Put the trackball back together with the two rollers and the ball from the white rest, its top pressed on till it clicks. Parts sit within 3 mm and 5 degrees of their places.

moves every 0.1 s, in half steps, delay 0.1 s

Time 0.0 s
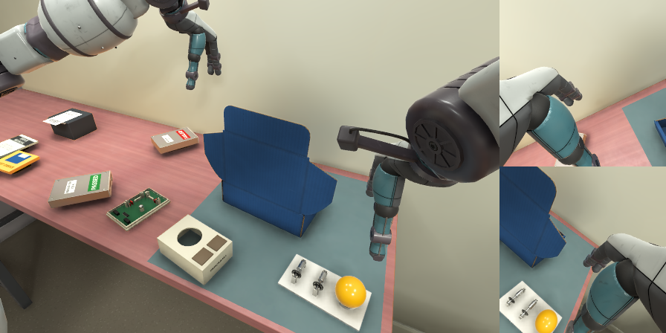C535 R553579334501600500534499594119t521486652i530630654m506630655e532457218 L469558442500600500465500406119t522514652i530370654m506370654e353546406

hold
Li499500500m500502500
Li497500500m500524498
Li495500500m500553482
Li493500499m502567454
Lm503549448
Lm502522463
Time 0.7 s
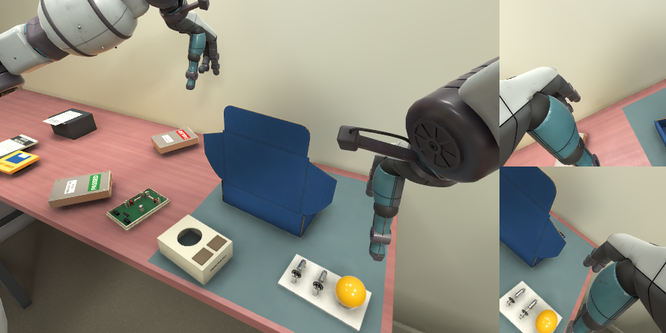C535 R553579334500600501534499594119t521486652i530630654m506630655e532457218 L470558442500600500465500406090t522514652i524373654m507434623e353546406

hold
Lm500502492
Li499501500m500500494
R507500501e504506495 L497502495500502500500t500497501i500504501
R518500500e510516488 L490504484500504500500t500493501i500507500
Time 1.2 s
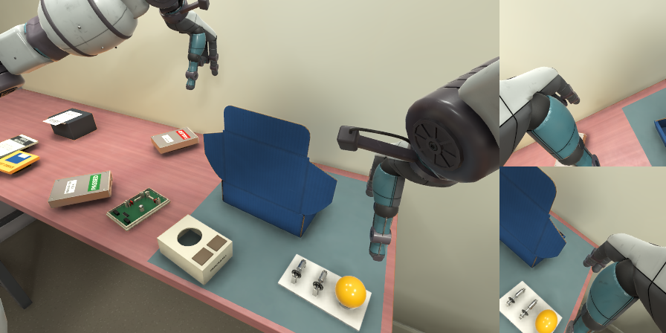C535 R553579334500600500534499594119t521486652i530630654m506630655e532457218 L470558442500600500465500406082t522514652i522377655m508446594e353546406

R537500497e522536474 L479508466500510503500t500490501i500507499
R555498497e527544471 L469512450502518504500t500489501i500507499
R576498493 L458518431500524506500t500490500i500507499
R593498489 L447524417500530506500t500490500i500509500
R594500485 L441526409501534508500t500489500i500511500
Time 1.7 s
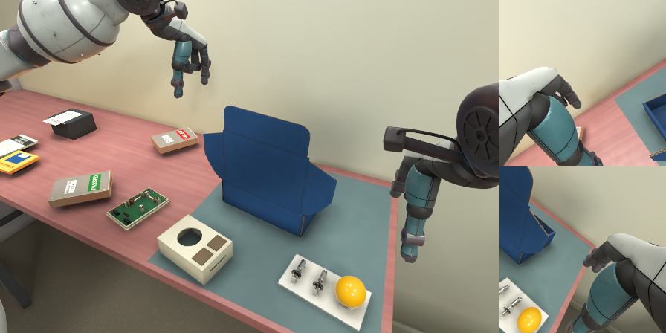C535 R566579333500600501534499594119t521486652i530630654m506630655e538466212 L462561430497600502452500412061t522499654i522389655m508445593e345549405

R582500483 L439526407501536508500t499489500i499511500e425518490
R563498485500500497500 L442524404501536508500t500489500i500511500e431510489
R542498488 L441524406502536507500t500490500i500511500e431512486
R521498494 L457530409502536507500t500491500i501511500
R508500499 L481534414502538507500t500491500i501511500
